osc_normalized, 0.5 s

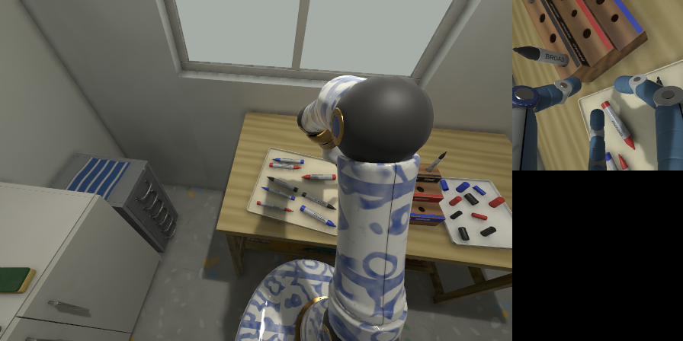R 508 -72 183, 12 -62 -78, -34 71 -62, 43, tips 0 -29 146, 26 15 146, -25 14 146. Base. Camera 14 161 750, 61 8 -79, 13 -99 0

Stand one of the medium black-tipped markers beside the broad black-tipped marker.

[-0.109, 0.159, -0.157, 0.523, 0.009, -0.270, 0.40, 0.000, 0.000, 0.000, 0.000, 0.000, 0.000, 0.000, 0.000, 0.000, 0.000, 0.000, 0.000]
